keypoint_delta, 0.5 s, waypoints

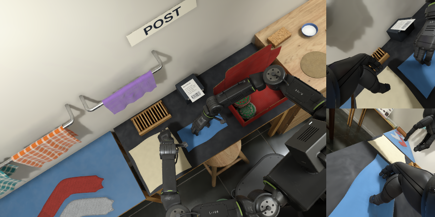R -83 1487 424, 2 100 -6, -86 -1 -52, 59, tips 12 4 104, 18 75 105, 3 75 105, -11 75 103, -23 77 91. L -234 1385 358, 5 100 2, 37 0 -93, 43, tips 12 -12 105, 18 -68 105, 3 -68 105, -11 -67 102, -23 -69 92. Base. Camera 1502, -18 92 35, 98 19 0

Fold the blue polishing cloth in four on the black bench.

R500502500480500488520501512t501519499i500490500m500494500r500494500l500494501 L500500500502500496499500505t500500500i500500500m500500500r500500500l500500500 B500500500
